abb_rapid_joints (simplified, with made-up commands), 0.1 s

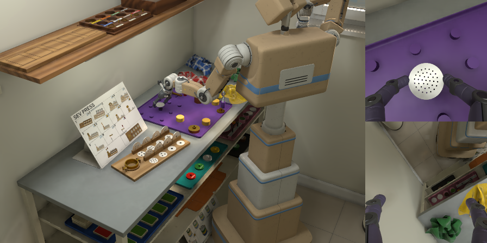R joints -30 143 20 111 -52 33 56, 360 -390 327, 0 0 -100, 0 100 0, 126, tips 0 -74 146, 0 74 147. L joints 24 5 23 69 3 -63 79, 528 455 46, 48 14 -87, 27 -96 -1, 51, tips 0 34 146, 0 -34 146. Torso joints 665. Base. Camera -1530 1181 1285, 78 -33 -53, -39 -92 0
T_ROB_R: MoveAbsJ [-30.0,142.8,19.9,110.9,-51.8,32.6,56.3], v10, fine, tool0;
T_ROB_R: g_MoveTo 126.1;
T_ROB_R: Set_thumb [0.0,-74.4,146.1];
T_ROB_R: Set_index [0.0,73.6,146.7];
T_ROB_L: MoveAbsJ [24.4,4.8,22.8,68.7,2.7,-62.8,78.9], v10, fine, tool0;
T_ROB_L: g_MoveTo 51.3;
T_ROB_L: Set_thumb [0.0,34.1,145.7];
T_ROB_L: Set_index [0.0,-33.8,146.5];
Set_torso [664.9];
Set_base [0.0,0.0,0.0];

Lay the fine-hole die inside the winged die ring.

T_ROB_L: MoveAbsJ [24.2,4.8,23.1,69.1,2.6,-63.0,78.8], v20, fine, tool0;
T_ROB_L: g_MoveTo 36.7;
T_ROB_L: Set_thumb [0.0,22.7,143.7];
T_ROB_L: Set_index [0.0,-16.7,143.2];
Set_base [0.1,0.0,0.0];
